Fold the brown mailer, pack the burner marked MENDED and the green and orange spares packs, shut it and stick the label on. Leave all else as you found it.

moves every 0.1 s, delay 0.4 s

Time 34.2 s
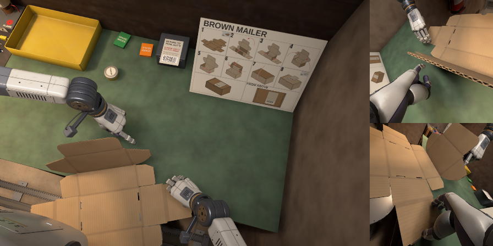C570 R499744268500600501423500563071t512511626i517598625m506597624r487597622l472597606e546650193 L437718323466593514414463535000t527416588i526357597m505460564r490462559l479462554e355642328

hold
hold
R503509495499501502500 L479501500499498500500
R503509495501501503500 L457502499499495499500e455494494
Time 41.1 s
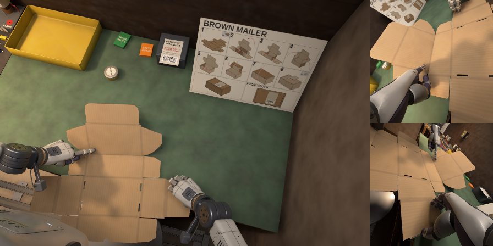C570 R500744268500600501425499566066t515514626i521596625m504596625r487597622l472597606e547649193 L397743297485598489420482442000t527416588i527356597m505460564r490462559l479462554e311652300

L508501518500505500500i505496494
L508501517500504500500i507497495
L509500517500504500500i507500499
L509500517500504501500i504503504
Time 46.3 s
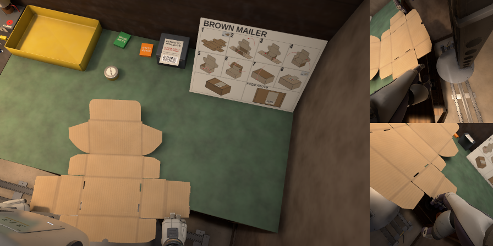C570 R490743235501597474496526596065t515515626i521596625m504596625r487597622l472597606e502653152 L361746248463593494408463485000t527416588i527356597m505460564r490462559l479462554e295646281

R498500508500504499500 L500499523500503500500
R498500506500505500500 L501499524500504500500
R499500505500505500500m500501501 L502499524500505500500
R499501504500504500500m499502501 L503499525500505500500
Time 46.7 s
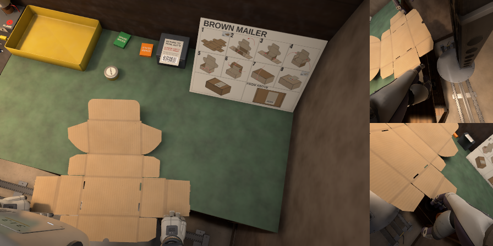C570 R489743238500597474497526597065t515515626i521596625m504596625r487597622l472597606e501654153 L360746251463593495408463487000t527416588i527356597m505460564r490462559l479462554e295645282

R499501504500504500500 L503499526500504500500e505493513
R498501504500505500500 L503500525500504500500
R498500505500505500500m500501499 L503500525500505500500
R498500505500505500500 L503499524500505500500e502496505
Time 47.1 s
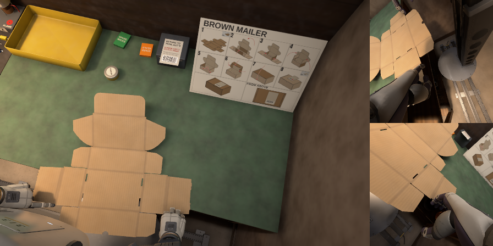C570 R488743240499597474504526596065t515515626i521596625m504596626r487597622l472597606e497658154 L361746262463593497407463493000t527416588i527357597m505460564r490462559l479462554e295641285

R499500504500504500500m501500498 L504499523500504500500
R499500503500503500500m501499499 L503500519500503500500
R499500503500503500500m501499500 L503500517500503500500
R498500503500503500500m500500501 L503499516500503500500
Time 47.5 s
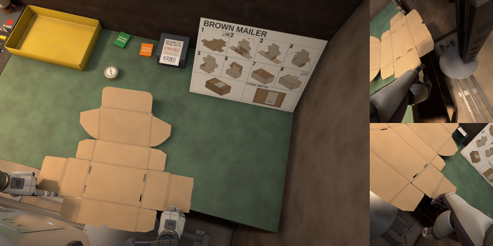C570 R488744242497597474511526596066t515515626i521596625m503597625r487597622l472597606e492660154 L362746272463593500407463499000t527416588i527357597m505460564r490462559l479462554e297638290

R498500503500503500500 L502499515500503500500
Rm499501501 L501500509
Rm499502501
Rm499502501
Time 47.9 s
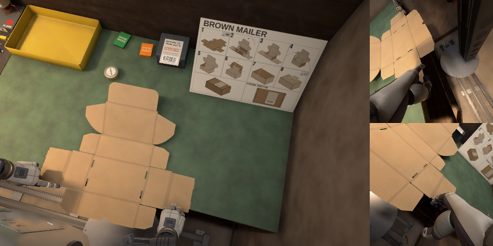C570 R487744243496597475516526595065t515515626i521596625m505595624r487597622l472597606e489662155 L363745281463593501407463504000t527416588i527357597m505460564r490462559l479462554e298637293

hold
hold
Rm500500499
R499496500m500499498 L498497499
R496487499m501498497 L494492495500499500500
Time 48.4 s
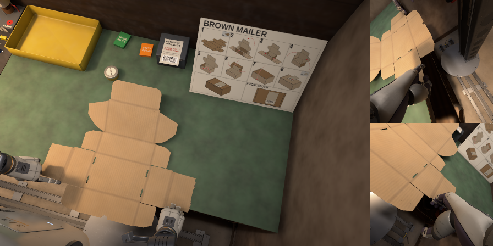C570 R486743244496597475518526595066t515515626i521596625m504597626r487597622l472597606e487663155 L363745284463593502407463506000t527416588i527357597m505460564r490462559l479462554e299636295

R492480501500498500500m501499499 L493484496
R488477506500497500500m500500501 L495475502e485484484
R481482515501495500500 L500476516500502498500
R472491523502493500500 L504487531499505496500
R466498528503491501500 L508498544498507494500
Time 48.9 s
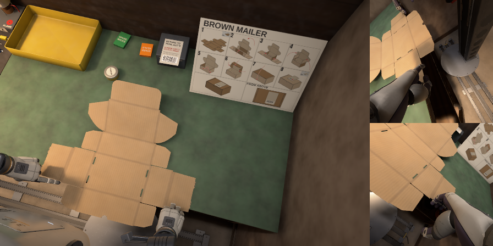C570 R486741244496597475517526595065t515515626i521596625m504596624r487597622l472597606e487662154 L363744283463593502407463506000t527416588i527357597m505460564r490462559l479462554e298635293

R464500530503491501500 L509503550498508493500
R464500530503491500500 L510504551499509493500e512499519
R464500529503490500500e498527528 L510504550499509493500e514502519
R465501527503491500500e504525529 L510504548498508493500
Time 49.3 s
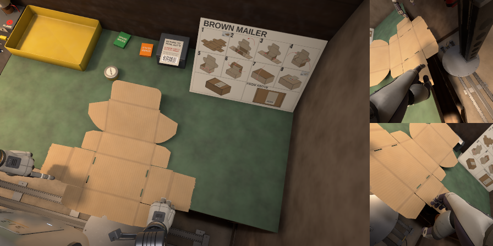C570 R478734249498597476511524596065t515515626i521596625m504596625r487597622l472597606e484665157 L362735289466594503406466508000t527416588i527357597m505460564r490462559l479462554e294629290

R468503525502492500500e508522530 L511504550498508493500
R476508519502494501500e509516524 L513505548499509492500
R488517510e507508513 L514507544501509491500
R497520502 L516509539502510491500
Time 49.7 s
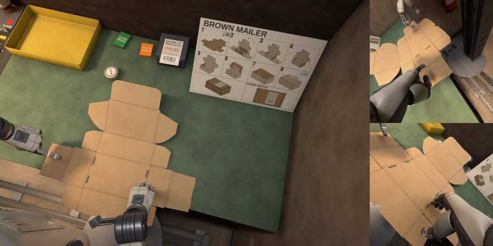C570 R462734262501598480497520598065t515515626i521596625m504596625r487597622l472597606e480677167 L366737310476597504405475521000t527416588i527357597m505460564r490462559l479462554e299628298

R500516499500500500500 L518511535503511491500
R500512499 L520513533504511490500
R500509500 L520514534505511490500
R500508499m501502500 L520514534505512490500
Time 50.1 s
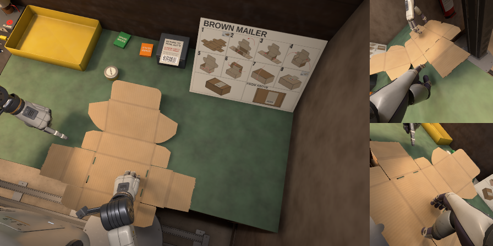C570 R452738270502598483488517598065t515515626i521596625m504596625r487597622l472597606e482684176 L371739331487599505406486533000t527416588i527357597m505460564r490462559l479462554e307632306

Ri500501501m501505501 L520514534504512491500
Ri500500501m502506501 L516511527503509493500e530518509
R501507498i500499501m502507501 L508506514502504496500
Ri500502500m502508501
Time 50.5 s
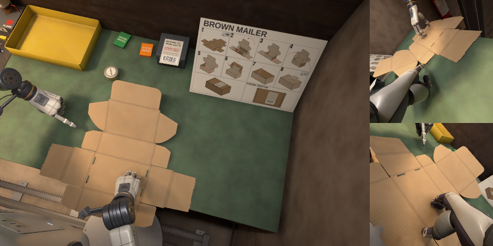C570 R452742270502599484488516598064t515515626i521595625m504594625r487597622l472597606e483684177 L380744346503599511412497547000t527416588i527357597m505460564r490462559l479462554e317643310

Ri500504500
Ri500506499m500509500
Ri500507498m499510500
Ri500507498m499510500
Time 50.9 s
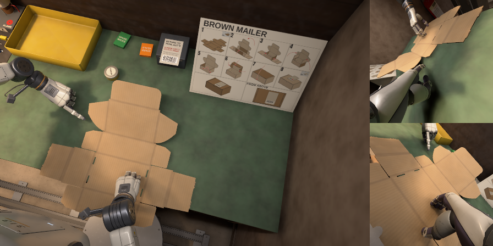C570 R452742270501599486488514598063t515515626i521594626m505594625r487597622l472597606e483683176 L387749356515598514418504557000t527416588i527357597m505460564r490462559l479462554e328651314

Ri500507497m499509500 L500501503
Ri500500499m498508500
Ri500496501m498507501
Ri500495502m499506501
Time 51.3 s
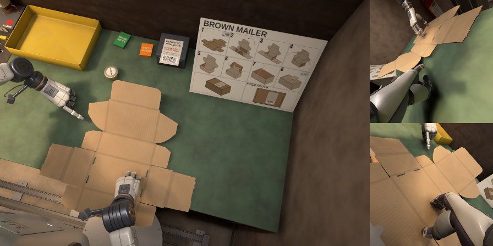C570 R452742270502599486488514598065t515515626i521596626m504596625r487597622l472597606e483683176 L386749356515598515418504557000t527416588i527357597m505460564r490462559l479462554e328651314

Ri500496502m499505502
Ri500493502m500504502
Ri500490502m501504502 L501501501e499504496
Ri500488502m501505502 Le498510492
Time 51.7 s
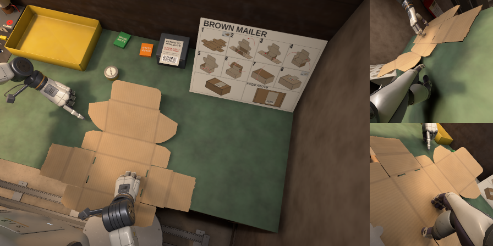C570 R452743270502599486488515598067t515515626i521600624m504595624r487597622l472597606e483683176 L386749357515598515418504557000t527416588i527357597m505460564r490462559l479462554e328651314

Ri500488501m501507501 Le498512490
Ri500491500m501510500 Le498512490
Ri499495500m501513500 Le499513490
Ri499501499m500514499 Le499513489
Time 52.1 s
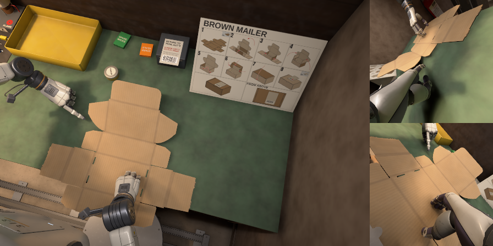C570 R452743270502599486488514598064t515515626i521597626m504593625r487597622l472597606e483683176 L386749357515598515418504557000t527416588i527357597m505460564r490462559l479462554e328652313

Ri499507499m500514499 Le500512490
Ri499512498m499514499
Ri499512498
Ri500513498m499510500
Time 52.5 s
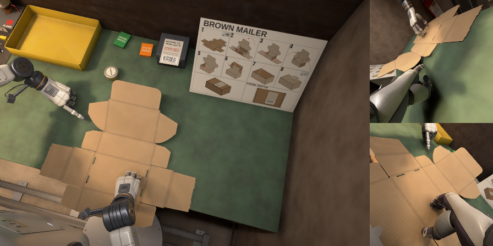C570 R452743270502599486488514598062t515515626i521590626m505594625r487597622l472597606e483683176 L387749357515598515418504557000t527416588i527357597m505460564r490462559l479462554e327657309

Rm500506501
R501507500i501497501m500502502
Ri501492502m500500503 L502500501
R501508499m500498503 L511502500500503500500
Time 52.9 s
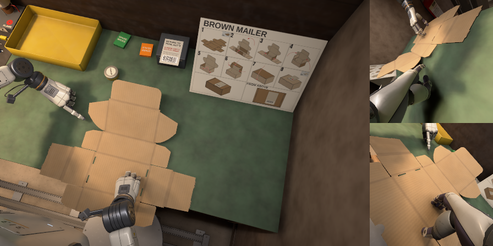C570 R452743269502599486488515598069t515515626i520601624m504598624r487597622l472597606e483683176 L387749356515598515418504557000t527416588i527357597m505460564r490462559l479462554e327661307

R501509498i500493501m500497503 L522503500500505500500
Ri500492501m500499503 L527504500500506500500
Ri500492500m500501502 L526503500500507501500
Ri500493500m500504502 L525502499500507500500
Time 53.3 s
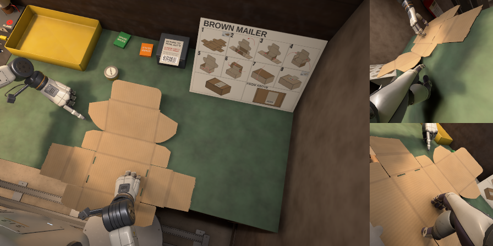C570 R452743270502599486488514598067t515515626i521600625m504595625r487597622l472597606e483683176 L387749357515598515418504558000t527416588i527357597m505460564r490462559l479462554e327661307

Ri500498500m499507501 L523501499500506500500
Ri500504500m499509501 L523501498500506500500
Ri500506500m499510500 L524501499500506500500
Ri500507500m500511500 L523502499500506500500i499500499
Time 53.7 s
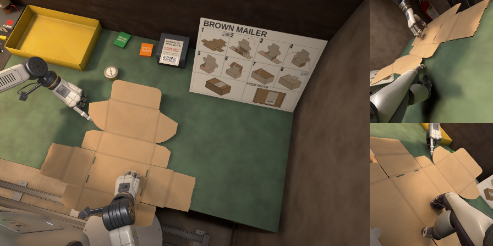C570 R452743271502599487488513598061t515515626i521591626m504592625r487597622l472597606e483683176 L398750357516598513424504565000t527416588i527357597m505460564r490462559l479462554e335663310

Ri500508499 L521501498500507500500
Ri500510498m501509500 L518501496500507500500
Ri500513497m501508501 L515501494500506500500
Ri500513497m501505501 L511501492500506501500i501500501
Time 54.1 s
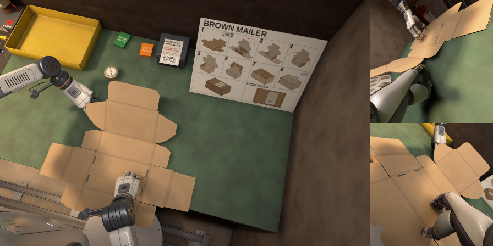C570 R452743270502599486488514598063t515515626i521592626m504595625r487597622l472597606e483683176 L407750356518598512430504572000t527416588i527357597m505460564r490462559l479462554e344664312

R501509499i500505499m501503502 L509499491500507501500
Ri500495501m500502502 L507497489499506501500i501502503
Ri500491502m500501502 L505494488499504502500i501501502
Ri500492502m500501503 L501492488500502505500e491493504
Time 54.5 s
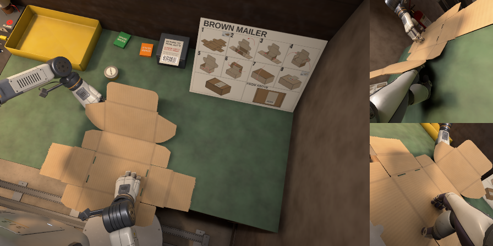C570 R452743270502599486488514598069t515515626i521603624m504596624r487597622l472597606e483683176 L415750353519598511438503578000t527416588i526357596m505460564r490462559l479462554e351665314

Ri500495501m499501502 L500490488500501507500i501498498
Ri500492501m499501502 L499488489500500510500i502496494
Ri500491502m498503502 L500485488501499512500
Ri500489502m498505502 L500482490502498513500i502496494
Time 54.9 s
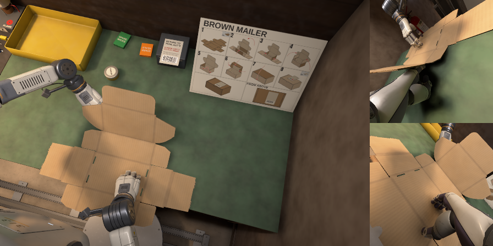C570 R452743270502599487488514598066t515515626i521600624m505594624r487597622l472597606e483683176 L417749348517598509444502583000t527416588i527358599m505460564r490462559l479462554e351664314

Rm499507501 L501483490502498512500
Ri501491501m499510500 L501489494502499508500
Ri501493501m500512500 Li500495494
Ri502494500m500514499
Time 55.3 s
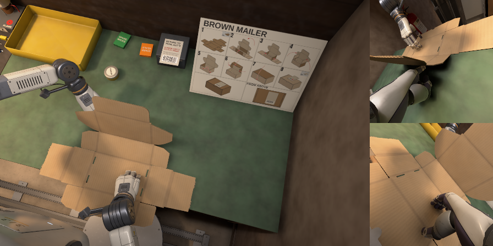C570 R452743271502599487488513598064t515515626i521596625m504592625r487597622l472597606e483683176 L416743344501600510443493582000t527416588i527358599m505460564r490462559l479462554e347660317

Ri502494500m501515499 Li499495494
Ri501495500m501516498 Li500496494
Rm500514499 Li501496494
Ri499496501m500511500 L501499499i502496494
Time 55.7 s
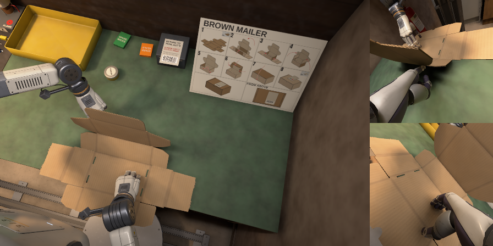C570 R452743271501599487488513598064t515515626i521595626m504593625r487597622l472597606e483683176 L416739342491599512443485581000t527416588i527357598m505460564r490462559l479462554e346657319

Ri498497501m499505501 L502494493502497502500i503496494
Ri497497501m499500502 L504488486504494503500i504496494
Ri497498501m499496503 L505485481505491503500i505496494
Ri497499501m500493504 L505486479504488503500
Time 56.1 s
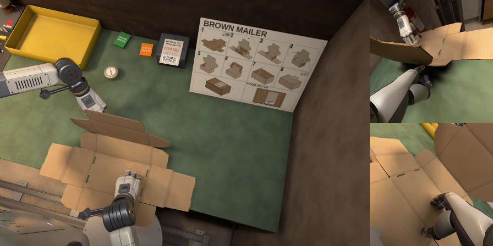C570 R452743270501599487489513598067t515515626i522595625m505600624r487597622l472597606e483683176 L416739342492599512443485581000t527416588i526355596m505460564r490462559l479462554e346657319

Ri497501500m501493504 L506489478503486503500i503496494e488493500
Ri499504499m501492503 L506491478502485502500i501496494
R502511494497500500500i502504499m501492503 L506493477500486501500i500496494
R501512493498499500500i503502499m501493502 L506495476500486500500i499496494
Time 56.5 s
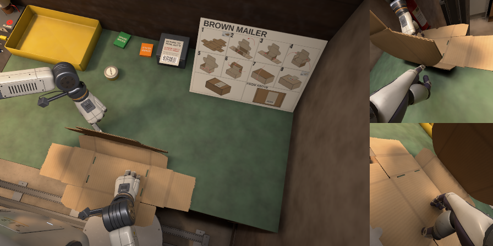C570 R452743271501599487488513598065t515515626i520593626m503598625r487597622l472597606e483683176 L417735336486598517436478573000t527416588i528356596m505460564r490462559l479462554e342655318

R501512492499500500500i502500500m500497501 L507495476500487500500i499496494
R501512492499500500500i501499500m500501500 L507496476500487500500i501496494
R501511493498500500500m499503499 L508497477500488500500i503496494
Rm499504500 L508497477500489500500i507496494
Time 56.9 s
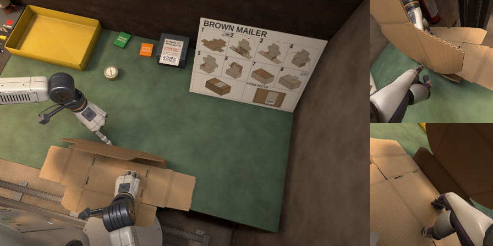C570 R452743271501599489488511599064t515515626i519597625m505593626r487597622l472597606e483683176 L419732327479597515422474558000t527416588i526356596m505460564r490462559l479462554e338653318

Rm499505501 L508497477500492501500i509496494
L508498477500494501500i511497494
Ri501497500m500503502 L509499479500496502500i510497494
Ri501496501m500501503 L508500481501497502500i508497494
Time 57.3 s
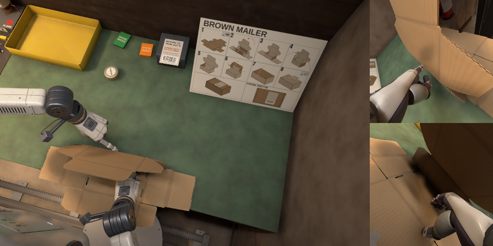C570 R452744270501600494488506599065t515515626i521597625m504595624r487597622l472597606e484681173 L421730318476596512413473542000t527416588i524355595m505460564r490462559l479462554e335655315

Ri502495501m500499503 L507501483501497502500i504496494
Ri501495501m500498503 L506502485500498502500i500496494
Ri500498501m500498503 L504502490i497496494
Ri499501500 L502501495500501500500i496498496
